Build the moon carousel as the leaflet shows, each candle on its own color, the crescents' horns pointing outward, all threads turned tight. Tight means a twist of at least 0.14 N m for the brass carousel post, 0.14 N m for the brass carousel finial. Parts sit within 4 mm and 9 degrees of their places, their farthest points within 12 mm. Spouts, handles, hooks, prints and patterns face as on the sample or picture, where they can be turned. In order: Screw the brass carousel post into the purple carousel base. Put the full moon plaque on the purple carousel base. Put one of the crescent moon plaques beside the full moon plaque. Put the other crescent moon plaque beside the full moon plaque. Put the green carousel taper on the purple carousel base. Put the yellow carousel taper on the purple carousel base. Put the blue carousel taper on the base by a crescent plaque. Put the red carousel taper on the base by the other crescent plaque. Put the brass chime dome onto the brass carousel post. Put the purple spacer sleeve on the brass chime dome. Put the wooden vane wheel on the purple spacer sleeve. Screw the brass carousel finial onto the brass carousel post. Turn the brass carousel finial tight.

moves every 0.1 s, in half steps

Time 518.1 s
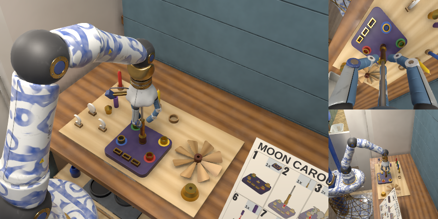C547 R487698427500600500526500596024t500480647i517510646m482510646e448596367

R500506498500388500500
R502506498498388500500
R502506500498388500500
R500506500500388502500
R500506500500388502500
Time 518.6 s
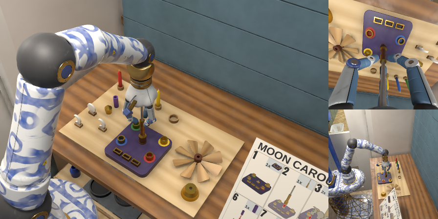C547 R487698427500600500438500578024t500480647i517510646m482510646e451596365

R500506500500388500500
R500506500500388500500
R500506500500388500500
R500506500500396500500
R502506500500434500500
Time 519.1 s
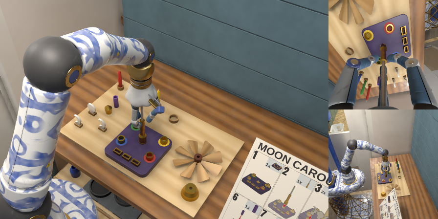C547 R487698427500600500402500478024t500480647i517510646m482510646e454596363

R500506500500474500500
hold
hold
R502506498500502500500t500503500i498499500m502499500
R502506498498504500500t500505500i496498500m504498500
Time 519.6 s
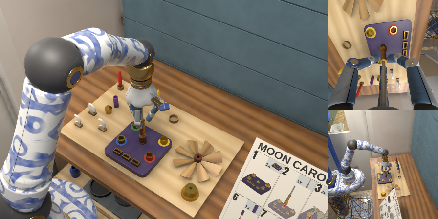C547 R487698427501600500405501469024t500480647i517510646m482510646e454596363

R500506500498504500500t500505500
R500506500500506500500t500505500i496498500m504498500
R500506500500520500500t500505500i496498500m504498500
R500506500500540500500t500501500i496498500m504498500
R500506500500570500500i501500500m504497500
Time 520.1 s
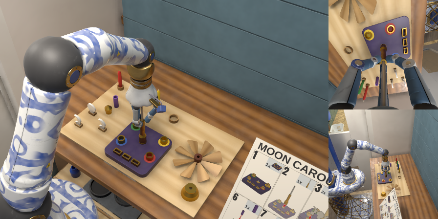C547 R487698427501600500401501487013t500486647i513508647m488508647e454596363

R500506500500596500500t500505498i495497498m504497498
R500506500500606500500t500512494i488494493m510493493
R500506498500608500500t500517491i481490488m516489488
R500506498500610500500t500517491i480490487m516488488
R500506500500610500500i481490488
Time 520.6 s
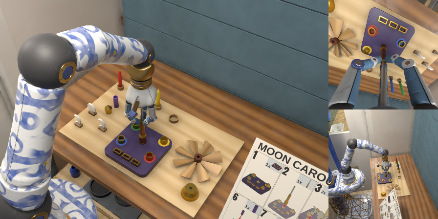C547 R487698426500600500434500575010t500487647i512506646m490507646e451596365

R500506500500610500500
R500506500500610500500
R500506500500610500500m515488489
R500506500500608500500
R500506500500608500500
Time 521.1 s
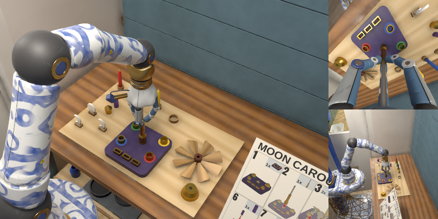C547 R487698426500600500531500595010t500487647i512506646m490507646e448596367

R500506500500610500500
R500506502500610500500
R500506502500610500500
R500506502500610498500
R500506502500610498500
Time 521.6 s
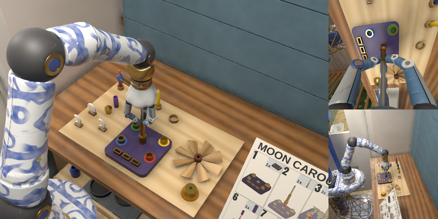C547 R487698426500600500598500521010t500487647i512506646m489507646e445596369

R500506502500610500500
R500506502500608500500
R500506502500608498500
R502504502500610498500i481491489m515487489
R502504502498610500500
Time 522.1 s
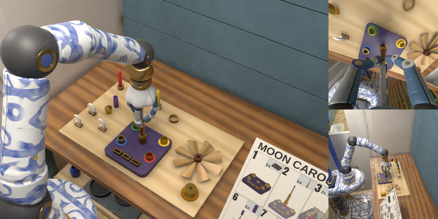C547 R487698426500600500568500427010t500487647i512507646m489507646e442596371

R502504500500610500500e483504516
R502504500500610498500
R502504500498602500500
R502504500498564500500
hold
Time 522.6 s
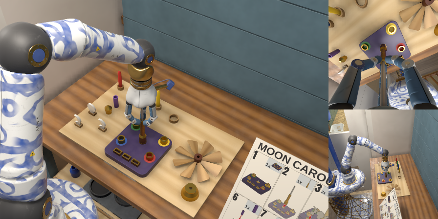C547 R487698426500600500485500401010t500487647i511507646m489507646e438597374

hold
R502504500500500500500
hold
Ri483489489
Rt500512494i487492492m512490492
R502504500500496500500t500504499i495497498m504497498
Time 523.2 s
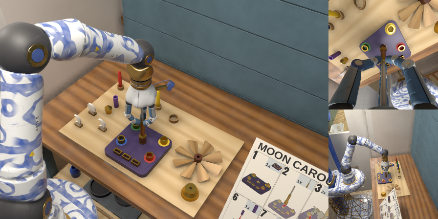C547 R487698426500600500484500401010t500487647i512507646m489507646e438597374

R502504500500490500500t500499500i500501500m499500500
R502504500498476502500t500499500i501501500m499501500
R500506500498456502500t500498499i502501499m499501499
R500506500500426500500t500498499i502501499m499501499
R502506500500400500500t500495500i505502500m496503500
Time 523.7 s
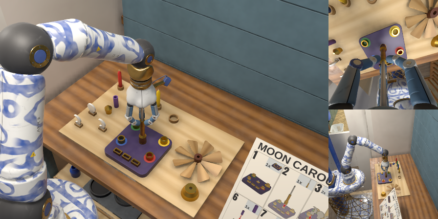C547 R487698426500600500518500402016t500484647i513509646m486508646e439597373

R500506500500390502500
R500506500498388502500t500497500
R500506500498388500500
R500506500500388500500
R500506500500388502500
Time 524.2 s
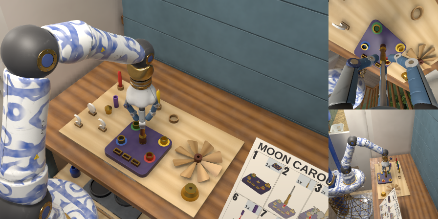C547 R487698426501600500594499465024t500480647i518510647m483510647e443596371

R500506500498388502500
R500506500498390502500
R500506500500388500500
R500506500500388500500
R500506500498388502500
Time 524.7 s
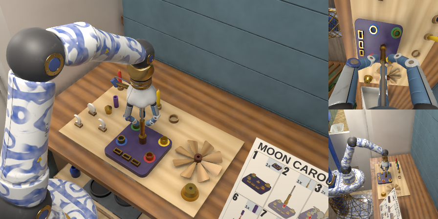C547 R487698426501600500578499563025t500480647i518510647m483510647e446596369

R498506500498388502500
R500506500500388500500
R500506500500388500500
R500506500500388502500
R500506500500388502500
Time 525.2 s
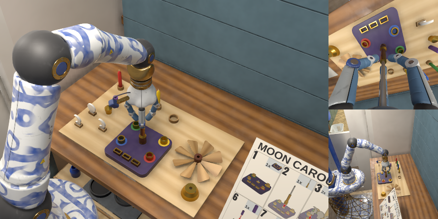C547 R487698426500600500485500599025t500480647i518510647m483510647e449596367

R500506500500388500500
R500506500500388500500
R500506500498388500500
R500506500498388500500
R500506500500390500500
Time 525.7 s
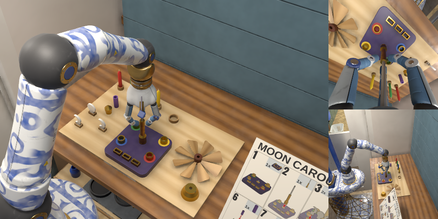C547 R487698426500600500411500546025t500480647i518510647m483510647e452596365

R500506500500390502500
R500506500500396502500
R500506500500434500500
R500506498500474500500
hold
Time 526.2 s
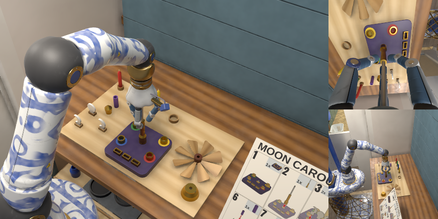C547 R487698426500600500405500468025t500480647i518510647m483510647e454596363

R500506500
R500506500500500500500t500503500i498498500m502498500
R500506500500502500500t500505500i496497500m504497500
R500506500500504500500t500505500i496497500
R500506500500504500500t500505500i495497500m504498500
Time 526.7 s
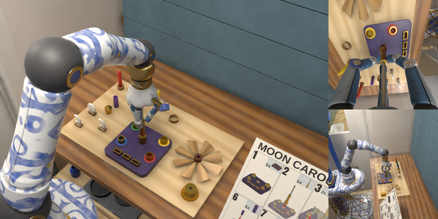C547 R487698426500600500405500470016t500485647i514508647m486508647e454596363

R500506500500508500500t500505500i495498500m505498500
R500506500500522500500t500505500i495498500m505498500
R500506500500540500500t500504498i494497497m505497497
R498506500500570500500t500512492i483491489m516490489
R498506500500598500500t500520487i473486480m524484481
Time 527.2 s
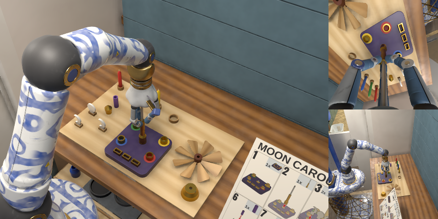C547 R487698426500600500401500512011t500487646i513506647m489507646e453596364

R500506500500610500500t500523486i471485478m526483479
R500506500500612500500i471486478
R498504500500614500500t500521487
R498504500500614500500
R500504500500612500500m525483480
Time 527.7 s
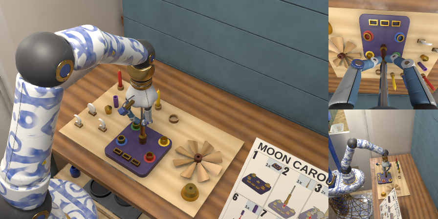C547 R487698426500600500463500593009t500488646i512505646m489507646e450596366

R500504500500612500500
R500504502500614500500
R500504502500614500500
R500504502500612500500i470488478
R500504502500612500500
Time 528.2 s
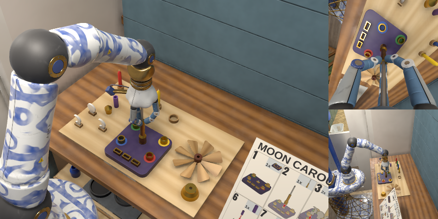C547 R487698426500600500563500577009t500488646i512505646m489507646e447596368

R500504502498614498500
R500504502498614500500
R502504502500612500500
R502504502500612498500
R502504502500608498500
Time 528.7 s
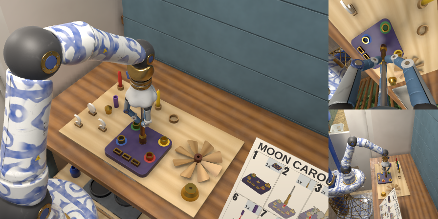C547 R487698426500600500598500482009t500488646i512505646m489507646e444596370

R502504500500598500500
R502504500500582500500
R502504502498566500500i470489478m524481480
R502504502498558500500
R502504502500556498500i468492478m521478480
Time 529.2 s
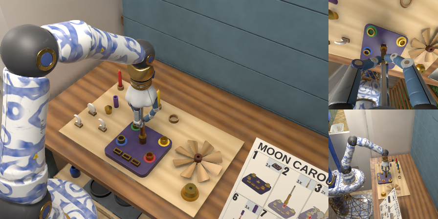C547 R486698426499600500569500428009t500488646i514503646m492509646e442596372

R502504502500556498500
R504504501500554500500t501521487i467494478m519477481
R504504501500534500500
Rt501521487i466496478m518475480
Rt501521487i466497478m517473480
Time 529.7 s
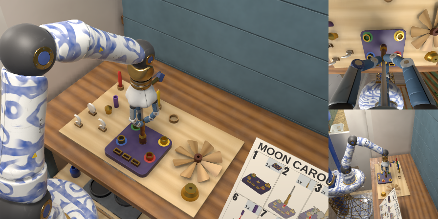C547 R487698427500600500540500408009t500488646i513501646m492510646e441597373

hold
Rt501516491i473495484m516480485
R502502500t500506497i491499496m506493496
Rt500499500i501500500m500501500
R500500500t500499500i501501500m499500500
R500498500t500498500i501502500m498500500
R500484500t500498499i501502499m498500499
R500464500t500495500i504505500m494501500
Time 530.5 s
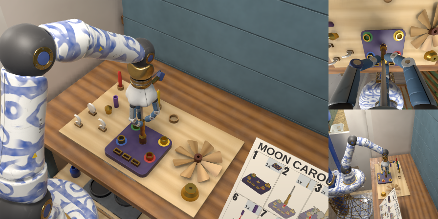C547 R487697426500600500539500408015t500485646i516502646m490512646e440596372

R500442500t500491500i507508500m490502500
R500426500t500491501i506508501m490501501
R500416500i504506501
R498414502m496500500
R490430508502498500500i500502500m498500500
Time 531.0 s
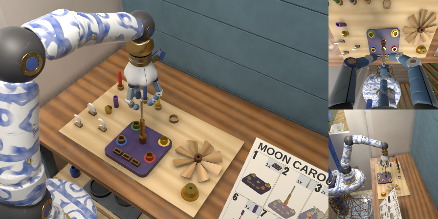C547 R486676427500600500539500408033t500475647i522511647m480513646e438593365

R478452519504494499500
R456478534509490496500
R441502546515486495500
R435526547521482491500
R436548543522480489500
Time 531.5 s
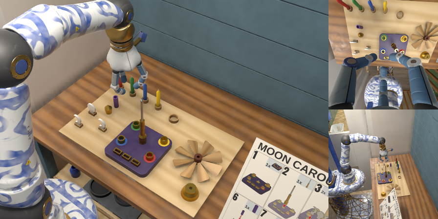C547 R476670435503599510547507412033t500475647i521512646m479513646e434591360

R437562541520478489500
R438570543516476490500
R440572544507474494500
R440572544495474497500
R443572546486476501500
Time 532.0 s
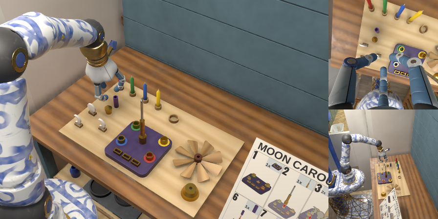C547 R457689449507597521568511428033t500475647i521512646m479513646e431593365

R443570546478478503500
R446566543477480505500
R449564540479482507500
R456558534485486505500
R463550529491490504500
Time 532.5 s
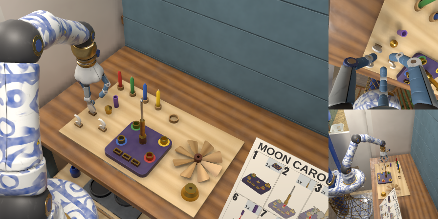C547 R444705459501600504579501439033t500475647i521512646m479513646e429604388

R474538520495492503500
R484528512
R493516506
hold
hold
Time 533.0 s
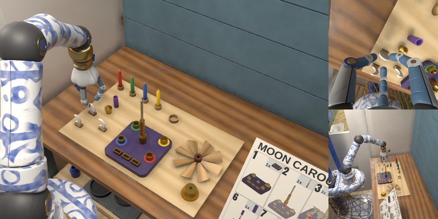C547 R439713463500600500582500443033t500475647i521512646m479513646e428609394

hold
hold
R502516498
R501530496
R499534496
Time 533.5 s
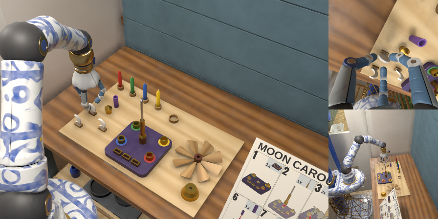C547 R439716462500600500582500443033t500475647i521512646m479513646e429609395

R500528498
R500516500
R500506500
hold
hold
Ri493496501m506495501
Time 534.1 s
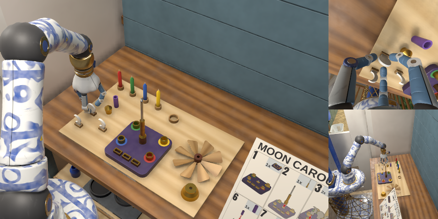C547 R439719462500600500582500443033t500475647i521512646m479513646e429611396

hold
Ri493496501m506496501
Ri491495498m509495499
Ri490494497m510495498
Ri490494497m510494497
